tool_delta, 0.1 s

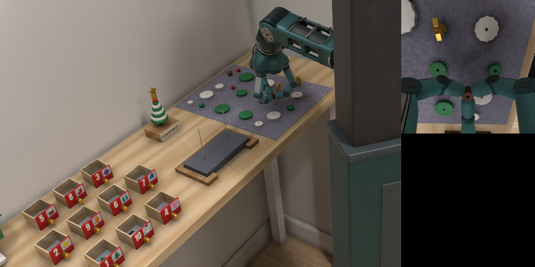R 68 709 1173, 0 100 0, 33 0 -94, 11, tips 0 -14 136, 12 7 136, -12 7 136. Base. Camera 1592, -10 55 83, 99 17 0

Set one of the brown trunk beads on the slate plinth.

R465520469500500495496t500501499i498499499m502499499 B500500500
